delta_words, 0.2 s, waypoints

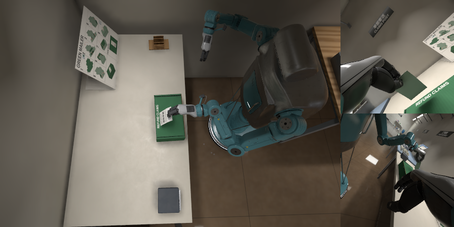R 238 1075 735, -3 99 -13, -27 -14 -95, 40, tips 15 20 125, 21 74 125, 4 74 125. L 30 1017 337, -70 71 -9, 70 71 9, 0, tips 15 -42 123, 20 -53 124, 4 -54 124. Base. Camera 1218, 3 95 32, 100 -3 0

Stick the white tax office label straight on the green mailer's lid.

R left 1 near 1 tipaway 0 open 1t500500499i500500500m500500500 L left 6 down 4 away 30 tipleft 3t500494498i500505498m500502499
